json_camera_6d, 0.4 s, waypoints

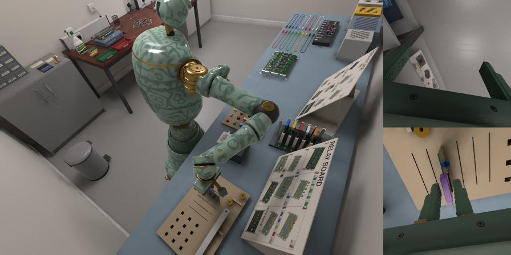R 72 252 786, 14 63 76, -63 65 -42, 21. L 243 -259 1457, 15 62 77, -42 -66 62, 110. Base. Camera 1697, -15 -62 -77
{"right": {"position": [0.072, 0.252, 0.786], "rotation": [0.761, 0.424, -0.490, -0.633, 0.650, -0.420], "gripper": 0.021}, "left": {"position": [0.243, -0.259, 1.457], "rotation": [-0.895, 0.416, -0.164, -0.421, -0.661, 0.621], "gripper": 0.110}, "base": [0.000, 0.000, 0.000]}

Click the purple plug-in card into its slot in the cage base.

{"right": {"position": [0.072, 0.253, 0.787], "rotation": [0.761, 0.424, -0.491, -0.634, 0.649, -0.421], "gripper": 0.000}, "left": {"position": [0.244, -0.259, 1.457], "rotation": [-0.895, 0.416, -0.164, -0.421, -0.661, 0.621], "gripper": 0.110}, "base": [0.000, 0.000, 0.000]}
